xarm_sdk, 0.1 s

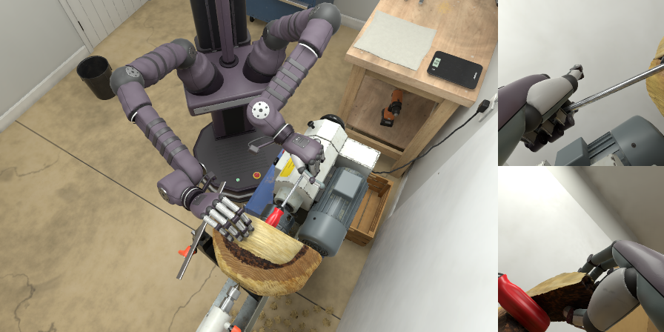R 863 -122 1291, 78 58 -25, 17 20 97, 26, tips 16 18 140, 21 62 141, 4 58 140, -13 55 136, -28 57 121. L 754 101 1215, 49 28 -83, -64 -53 -56, 0, tips 59 -114 86, 22 -40 58, 5 -38 54, -12 -35 47, -28 -40 52. Camera 1102 -148 2053, -47 9 -88, 24 97 -3
right.set_servo_cartesian([862.6, -122.2, 1290.7, 104.5, 3.3, 127.3])
right.set_gripper_position(196)
right.move_thumb(16.1, 18.4, 139.7)
right.move_index(21.0, 61.9, 140.8)
right.move_middle(3.6, 57.7, 140.2)
right.move_ring(-12.7, 54.8, 136.3)
right.move_little(-27.6, 57.2, 120.8)
left.set_servo_cartesian([753.5, 100.9, 1215.0, -146.0, -4.9, -53.4])
left.set_gripper_position(0)
left.move_thumb(58.8, -113.8, 86.1)
left.move_index(22.3, -40.3, 57.6)
left.move_middle(5.5, -37.7, 54.4)
left.move_ring(-11.6, -35.5, 46.6)
left.move_little(-28.2, -39.7, 51.5)

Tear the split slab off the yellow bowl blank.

right.set_servo_cartesian([862.6, -124.1, 1298.7, 103.8, 3.4, 127.2])
right.set_gripper_position(86)
right.move_thumb(18.2, 59.8, 125.5)
right.move_index(19.6, 39.6, 131.1)
right.move_middle(4.2, 48.2, 136.2)
right.move_ring(-12.7, 54.7, 136.3)
left.set_servo_cartesian([752.9, 102.7, 1221.8, -146.8, -2.4, -53.3])
left.move_thumb(58.9, -113.7, 86.1)
left.move_index(22.5, -42.2, 56.3)
left.move_middle(5.4, -40.3, 53.5)
left.move_ring(-11.8, -37.7, 46.3)
left.move_little(-28.4, -40.1, 51.6)
